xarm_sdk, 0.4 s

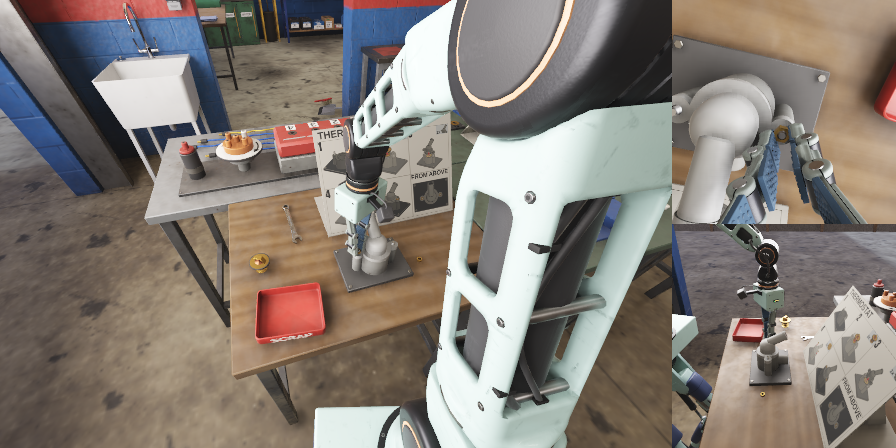R 429 76 958, 0 0 -100, -69 72 0, 12. Base. Camera 1 134 1459, 71 -1 -71, -2 -100 0
arm.set_servo_cartesian([428.7, 75.7, 957.6, 179.8, -0.2, -136.3])
arm.set_gripper_position(75)
base.move(0.0, 0.0, 0.0)

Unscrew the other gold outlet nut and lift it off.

arm.set_servo_cartesian([422.9, 78.2, 957.7, 179.9, -0.2, -86.3])
arm.set_gripper_position(3)
